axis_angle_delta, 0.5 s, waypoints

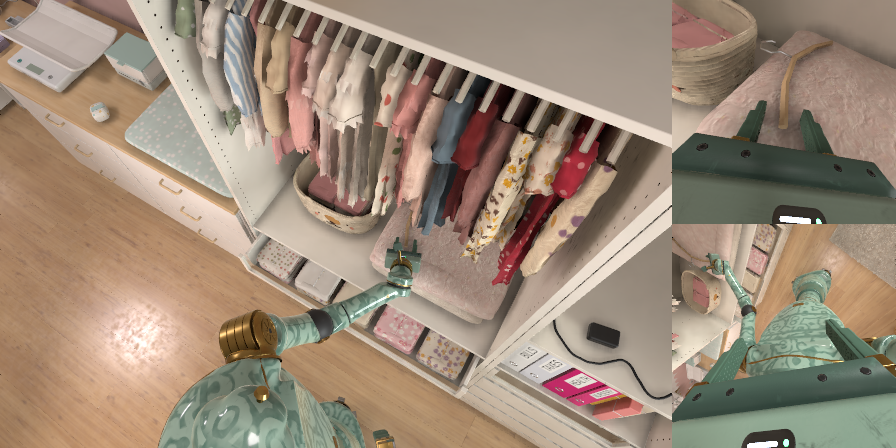R 243 -73 1644, -2 26 -96, -5 -96 -26, 110. L 496 565 999, 37 80 -46, 91 -41 1, 48. Camera 231 -48 2449, 3 46 -89, 97 -22 -8

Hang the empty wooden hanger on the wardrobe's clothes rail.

right position: 0.0 0.0 0.0
left position: 0.0 0.0 0.0; gripper: 0.0
